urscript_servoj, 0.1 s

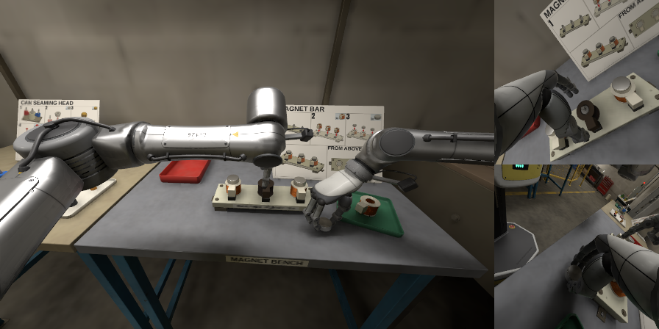R joints 93 102 -84 134 133 -54 -46, 429 -294 31, -1 0 -100, 8 100 0, 30, tips 15 27 134, 26 73 136, 7 72 135, -11 46 60. L joints 101 23 -69 106 66 -91 89, 568 -170 115, 0 1 -100, -97 26 0, 85, tips 10 -1 134, 25 -101 135, 6 -102 135, -11 -44 71. Torso joints 529. Camera 143 -22 394, 86 -18 -48, -20 -98 0
servoj([1.6263, 1.7792, -1.4734, 2.3461, 2.3241, -0.9489, -0.7942]) # right
rq_move(181) # right
set_thumb([0.015, 0.027, 0.134]) # right
set_index([0.026, 0.073, 0.136]) # right
set_middle([0.007, 0.072, 0.135]) # right
set_ring([-0.011, 0.046, 0.060]) # right
servoj([1.7681, 0.4026, -1.1991, 1.8509, 1.1557, -1.5846, 1.5486]) # left
rq_move(46) # left
set_thumb([0.010, -0.001, 0.134]) # left
set_index([0.025, -0.101, 0.135]) # left
set_middle([0.006, -0.102, 0.135]) # left
set_ring([-0.011, -0.044, 0.071]) # left
set_torso([0.529])

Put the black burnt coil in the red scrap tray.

servoj([1.6024, 1.7815, -1.4883, 2.3598, 2.2911, -0.9197, -0.7916]) # right
rq_move(219) # right
set_thumb([0.014, 0.051, 0.127]) # right
set_index([0.023, 0.059, 0.132]) # right
set_middle([0.007, 0.061, 0.131]) # right
servoj([1.7314, 0.3894, -1.2445, 1.8728, 1.1030, -1.5583, 1.5853]) # left
rq_move(47) # left
set_thumb([0.010, 0.000, 0.134]) # left
set_index([0.025, -0.101, 0.136]) # left
set_ring([-0.012, -0.044, 0.071]) # left
